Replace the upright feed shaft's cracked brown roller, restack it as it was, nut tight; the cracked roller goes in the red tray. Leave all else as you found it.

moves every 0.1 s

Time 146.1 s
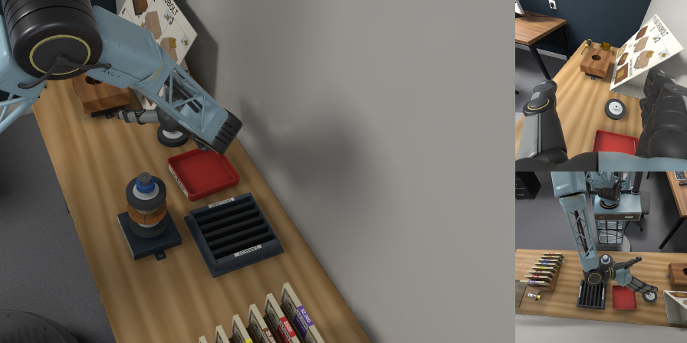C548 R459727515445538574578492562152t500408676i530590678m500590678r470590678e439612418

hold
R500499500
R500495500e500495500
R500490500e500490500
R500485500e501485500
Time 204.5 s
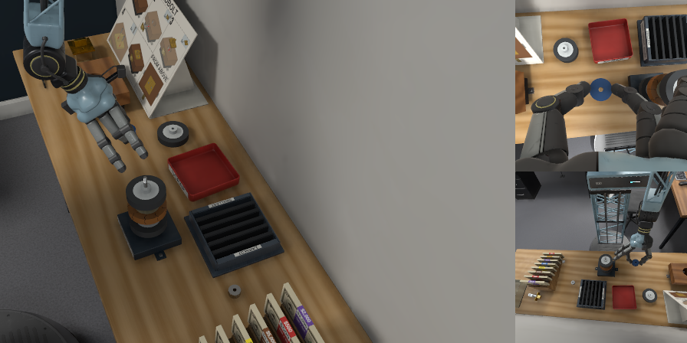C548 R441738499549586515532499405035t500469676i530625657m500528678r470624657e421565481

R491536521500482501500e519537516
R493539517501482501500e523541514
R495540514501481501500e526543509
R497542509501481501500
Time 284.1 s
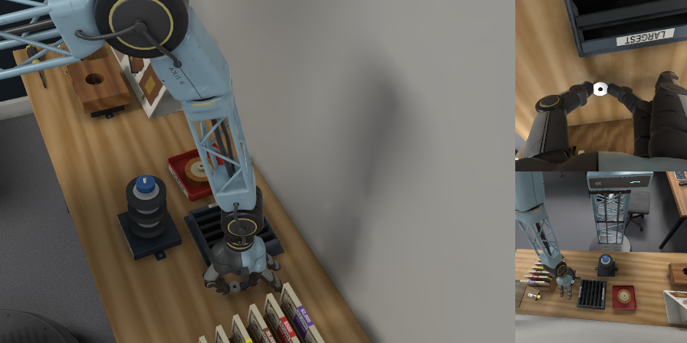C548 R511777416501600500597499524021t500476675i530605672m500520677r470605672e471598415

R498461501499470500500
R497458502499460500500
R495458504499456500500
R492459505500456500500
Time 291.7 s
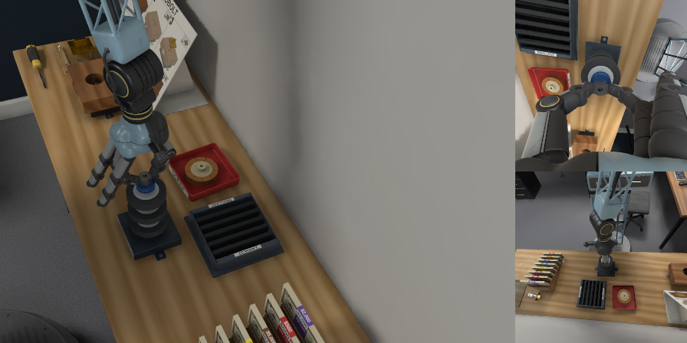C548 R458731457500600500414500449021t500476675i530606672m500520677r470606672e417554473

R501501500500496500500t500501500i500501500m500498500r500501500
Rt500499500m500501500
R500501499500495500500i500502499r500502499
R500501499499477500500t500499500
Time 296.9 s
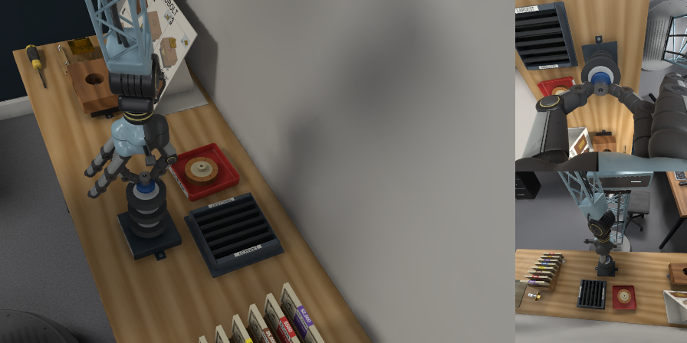C548 R459732456500600500404500471021t500476675i530612668m500520677r470612668e447556410

R500499500501548500500r500497502
R500500501500549500500i500501499
R500500501500550501500
R500499500500552501500
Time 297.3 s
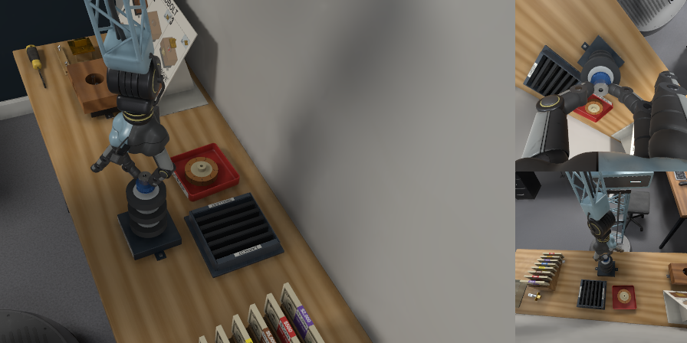C548 R458732456500600501413500550021t500476675i530604673m500521677r470606672e443553420

R500499500500554501500
R500500501500555500500
R500500501500555500500
R500500500500554501500i500505497r500502499
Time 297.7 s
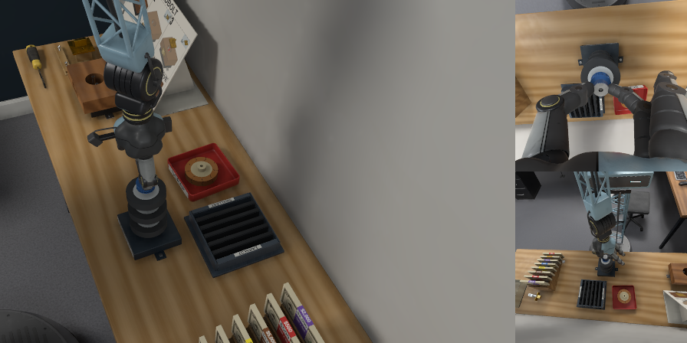C548 R458732456501600500467500594021t500476675i530603673m500521677r470606672e438550432

R501500500500554501500
R501500500500555500500
R500500500500555500500
R500500500501554500500
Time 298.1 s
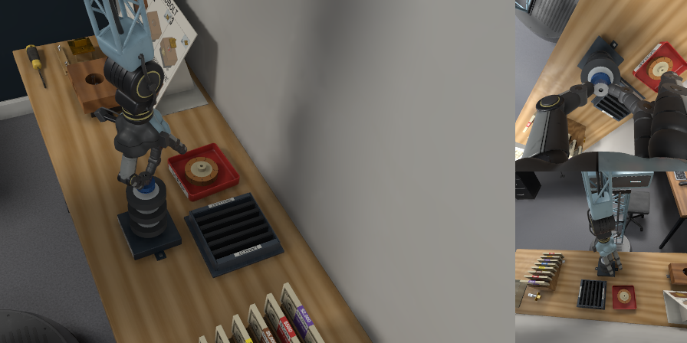C548 R458732457500600500554500584021t500476675i530608670m500521677r470607671e435550439

R501500500501554501500
R500500500501555501500
R500500500500555500500
R500500500500554500500
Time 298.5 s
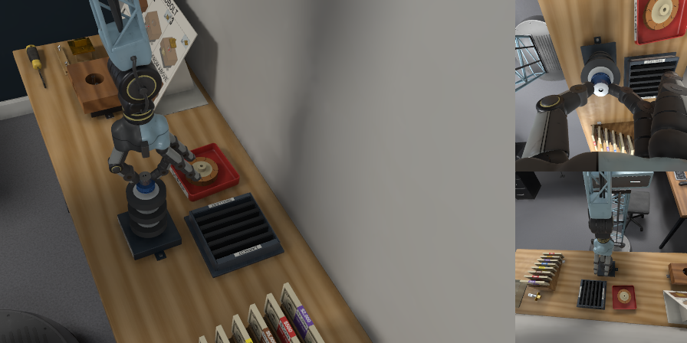C548 R458732457500600500598500519021t500476675i530608670m500521677r470608671e432549445

R500500500500554500500
R500500500501555500500
R500500500501555500500
R500500499500554500500
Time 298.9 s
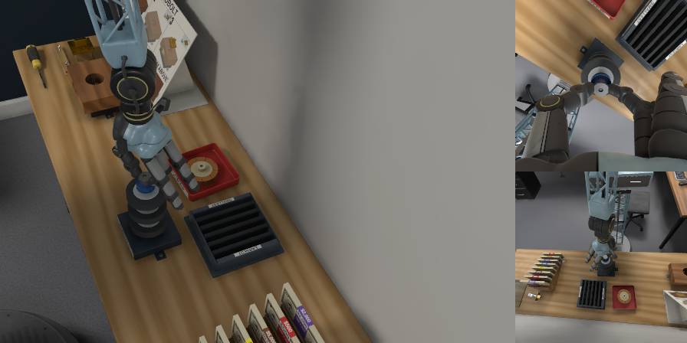C548 R458732457500600500587500450021t500476675i530608670m500521677r470608671e429550450

R500500500500554501500
R500500500501555500500
R500500499501555500500e492502514
R499500499500554500500
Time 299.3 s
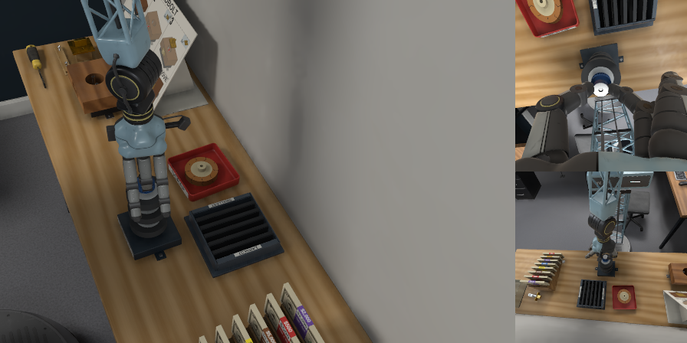C548 R458732457500600501514501401021t500476675i530608670m500520677r470608671e426550457

R499500500500554500500
R499500500500554500500e488505522
R499501500500554501500
R499501500500553500500
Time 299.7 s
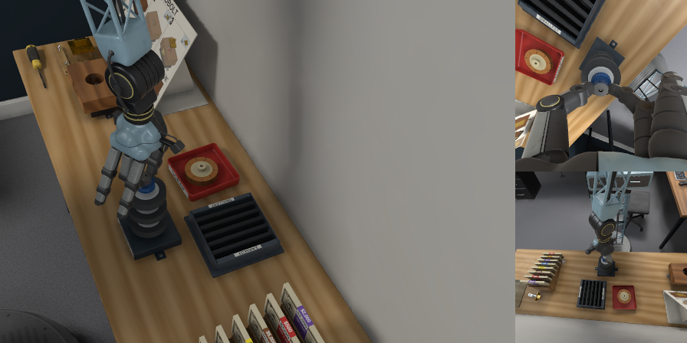C548 R458732457500600500439500421021t500476675i530608670m500521677r470608671e421553467

R499500500500549500500
R499500500500531500500
R499501500500511500500
hold
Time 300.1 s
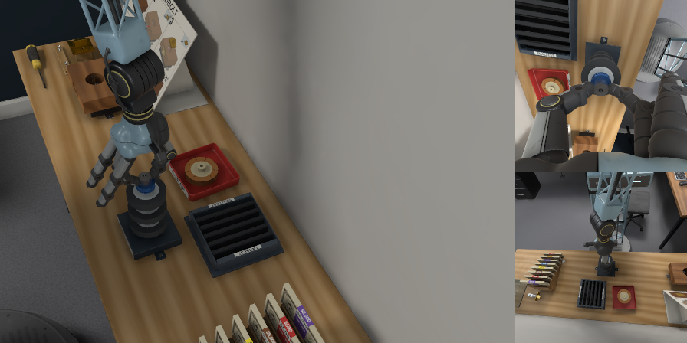C548 R458732457500600500414500449021t500476675i530608670m500520677r470608671e417555474

hold
R500500500500497500500t500514495m500479492
R500500500500496500500t500505499m500493498
Rt500499500m500500501
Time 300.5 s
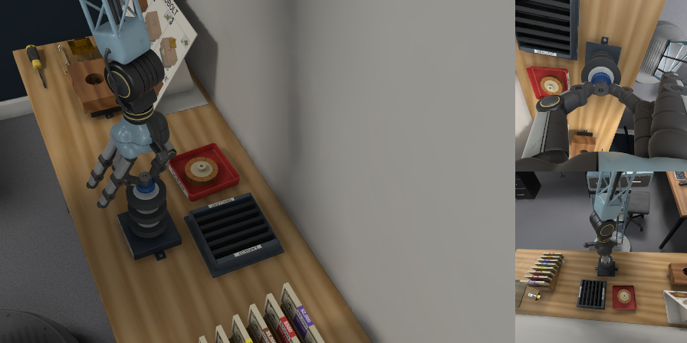C548 R458732457500600500416500446022t500476676i530608670m500521678r470608671e417555474

R499501500500495500500m500501500
R499501500500478500500t500499500
R500500499500459500500m500500499
R501499499500448500500t500498499m500502499
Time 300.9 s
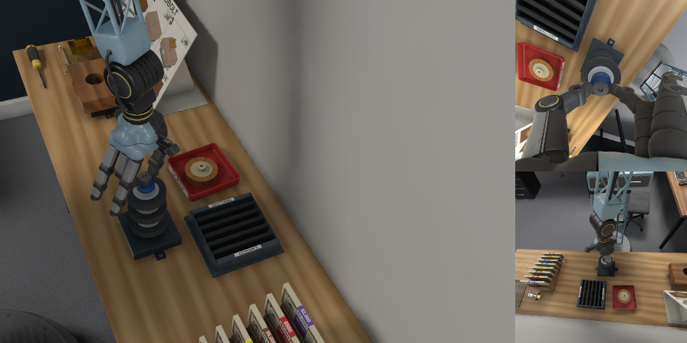C548 R458732457500600500436500423026t500474676i530608670m500523678r470608671e420553469

R501499500500445500500t500496499m500504499
R500500500500445500500t500496499
R500500500500445500500t500497500i500503498m500503500r500503498
R500500500500445500500i500508494m500502501r500509494
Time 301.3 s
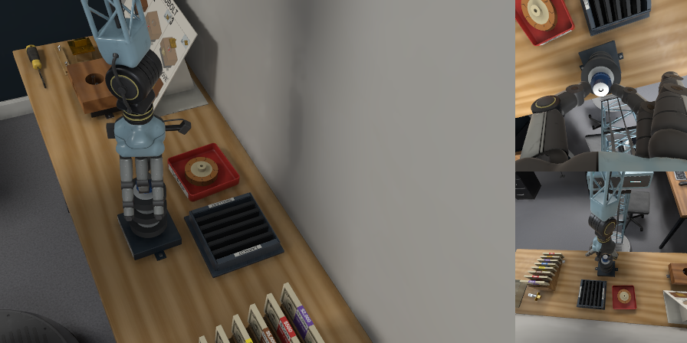C548 R458732457500600500511500401033t500470675i530608670m500526677r470608670e425551459

R501499500500446499500t500500501i500507495r500512491
R500499500500446500500i500506496r500510492
R500500500499446500500i500511491r500509493
R501500500499446500500r500505496
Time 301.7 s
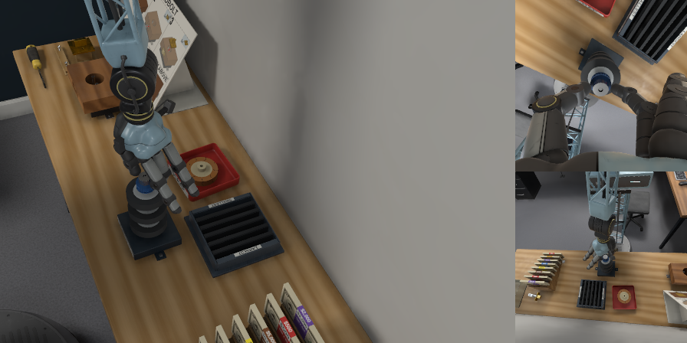C548 R458732457500600500585500448034t500470676i530617664m500528678r470619662e429550452

R500500501500445500500i500509493r500505496
R500499500500445500500r500504496
R500500499500446500500i500504496
R500500500500446500500
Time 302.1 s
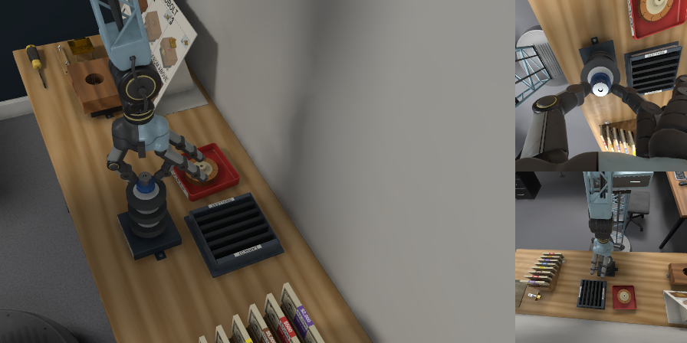C548 R458732457500600500597500526034t500470676i530623658m500528678r470624658e432550446

R500500500500446500500
R500500499500446499500
R500500499500446499500
R499500500499446500500
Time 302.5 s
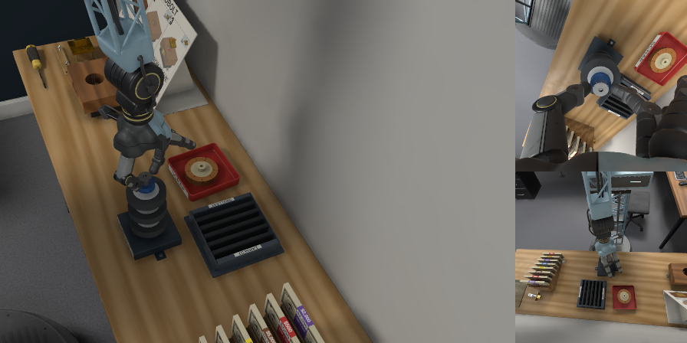C548 R458732457500600500548500588034t500470676i530625657m500528678r470624657e434550440

R500500500499446500500
R500500500500445500500
R500500500500445499500
R500500499500446499500
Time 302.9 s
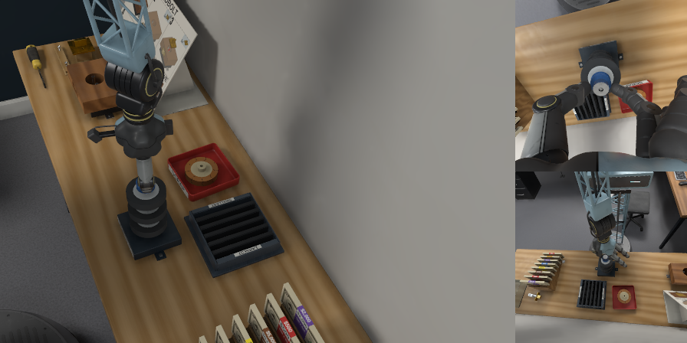C548 R459732456501600500469500595034t500470676i530625657m500528678r470624657e437550433

R499500500500446500500
R500500500499446500500
R500500499500446499500
R500500500500448499500
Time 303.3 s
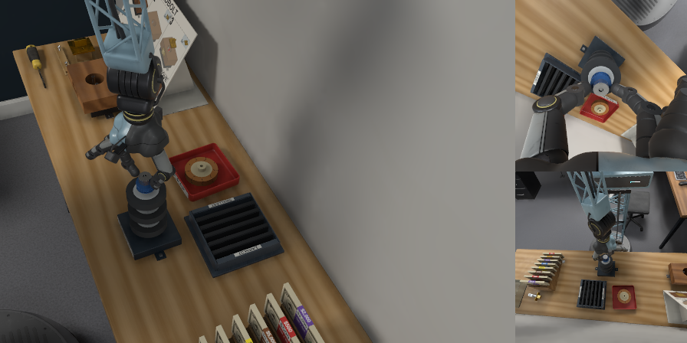C548 R459732456500600500410500544034t500470676i530625657m500528678r470624657e442552423

R500500500500449500500
R500500499500451500500
R500500499500452500500
R499499500500453499500
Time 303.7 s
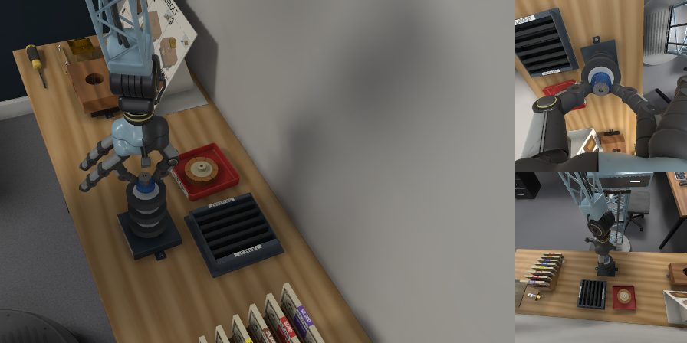C548 R459732456500600500404500473034t500470676i530625657m500528678r470624657e446556411

R500500500500454499500
R500500500500458500500
R500500499500473500500
hold
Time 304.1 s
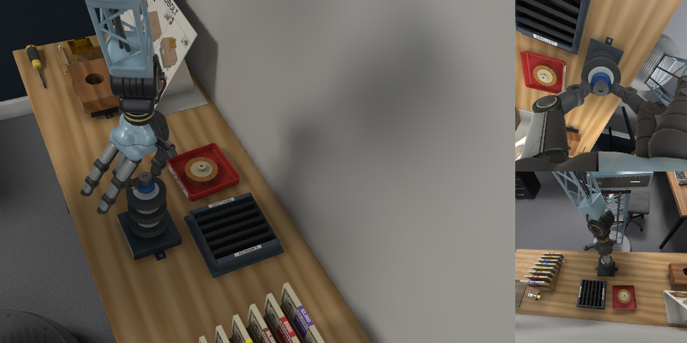C548 R459732456500600500428500430034t500470676i530625657m500528678r470624657e449559404

hold
hold
R501500500500503500500t500502500m500499500
R501500501500504500500t500505500m500495500
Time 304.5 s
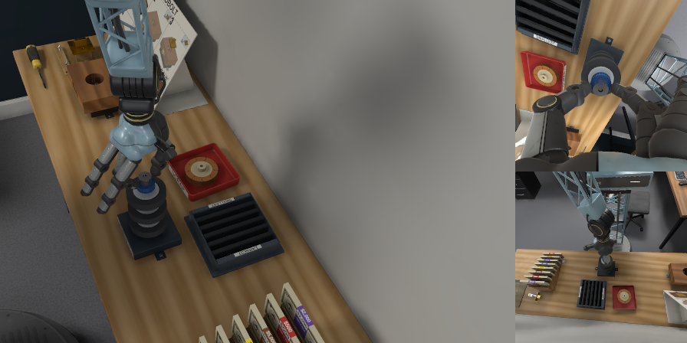C548 R459732456500600500426500432033t500471676i530625657m500527678r470624657e449559404

R500500501t500505500
Rt500505500m500495500
Rt500505500m500495500
Rt500503499m500496499
Rt500510496i500495505m500485494r500495505
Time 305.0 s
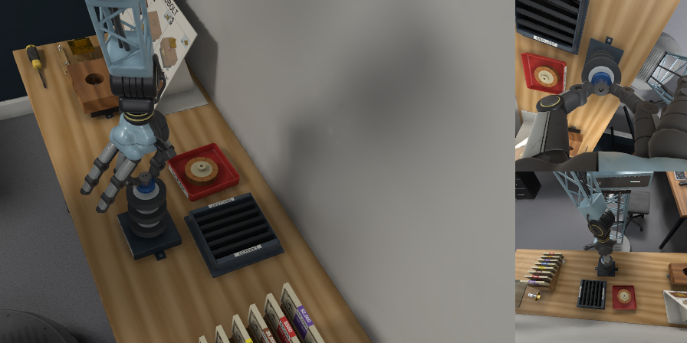C548 R459732456500600500426500433025t500475676i530625657m500523678r470624657e449559404

R500500500500504500500t500516493i500493506m500475489r500493506
R500500500500519500500t500519492i500493506m500472487r500493506
R500500500500536500500i500492506m500472488r500492506e495494513
R500499500500545501500i500492506r500492506
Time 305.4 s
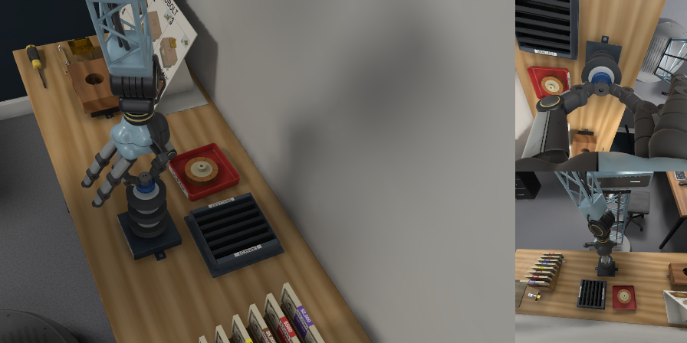C548 R459732456500600500411500455022t500477675i530617663m500522677r470617663e448558408

R500499500500547501500i500492506r500492506
R500499500500548500500i500492505r500492505
R499499501500549500500i500492505r500492505
R499499501500550500500i500492505r500492505
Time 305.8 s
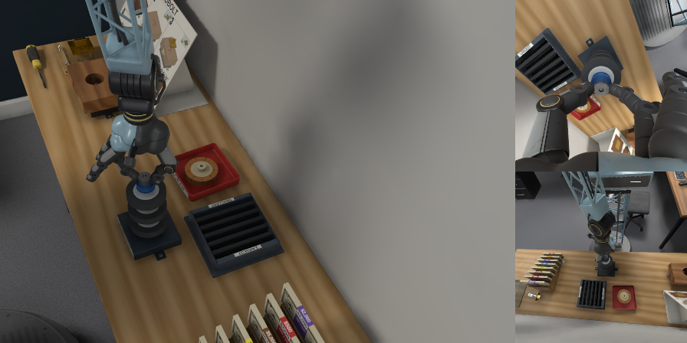C548 R459732456500600500401500515022t500477675i530609669m500522677r470609669e444554417

R500500500500552501500i500492505r500492505
R500500501500554501500
R500499501500555500500
R500499501500554500500
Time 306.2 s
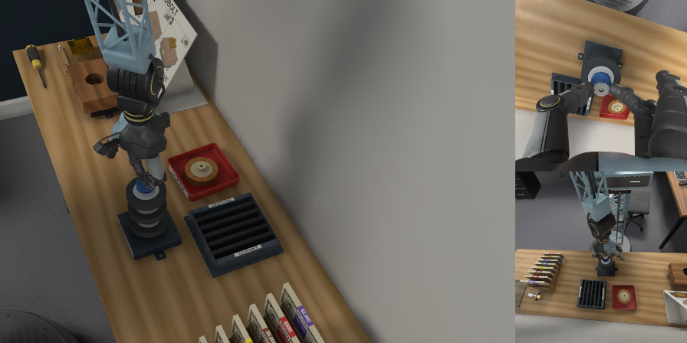C548 R459732456500600500448500586022t500477675i530600674m500522677r470600675e440551428

R500500501500554500500
R500500501501555500500
R500499501501555500500
R500500501500555501500
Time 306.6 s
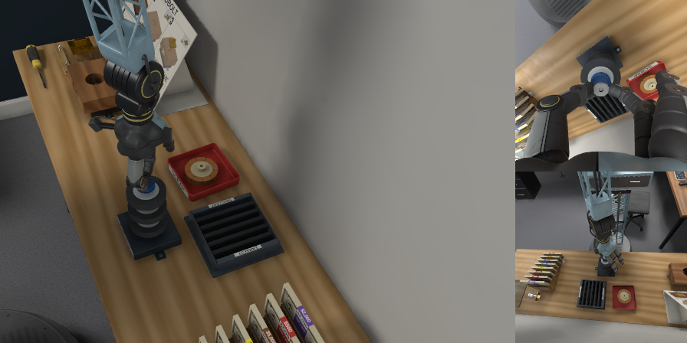C548 R458732456501600500516500599021t500476675i530600675m500521677r470600675e436550437

R501500501500555501500
R501500501501555500500
R500500501501554500500
R501500501500554500500
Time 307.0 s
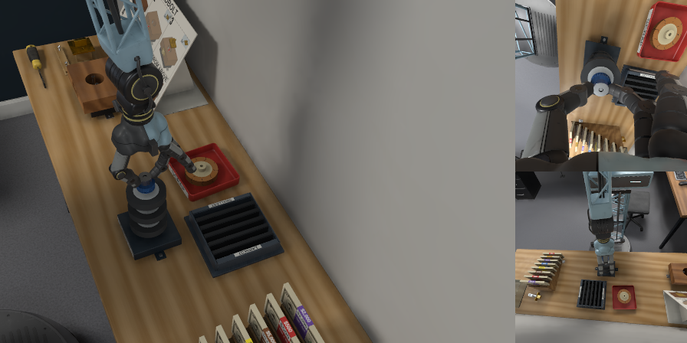C548 R458732457500600500588500548021t500476675i530600675m500521677r470600675e433550443

R501500501500555501500
R500500501501555500500
R500500500501555500500
R501500500500555500500
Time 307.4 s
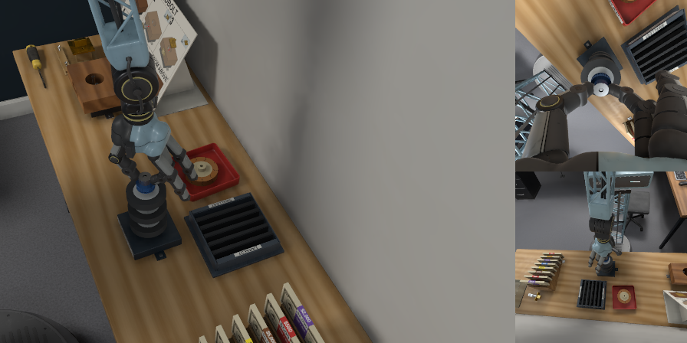C548 R458732457500600500595500469021t500476675i530600675m500521677r470600675e430550449

R500500501500555500500
R500500500501554500500
R500500500501554500500
R500500500500555500500
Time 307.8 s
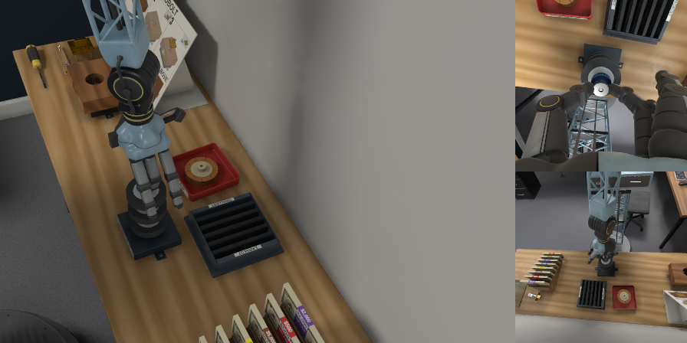C548 R458732457500600500544500410021t500476675i530600675m500521677r470600675e427550455

R500500500500555500500
R500500500501555500500e490504519
R500500500501555500500e489505521
R500500500500555501500
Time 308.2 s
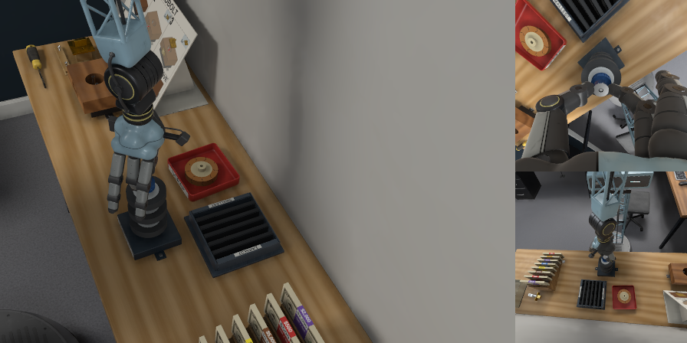C548 R458732457501600500474500403021t500476675i530600675m500521677r470600675e423552464

R499501500500553501500
R499501500500549500500
R500500500500531500500
hold
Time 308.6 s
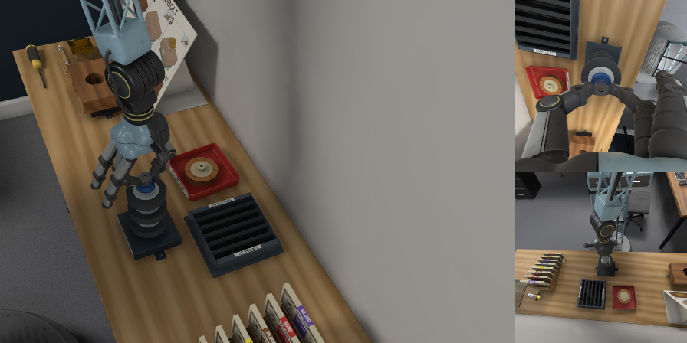C548 R458732457500600500416500446021t500476675i530600675m500521677r470600675e417555475

R500500500500501500500
hold
Rt500514495m500479492
R500500500500498500500t500505499m500493498
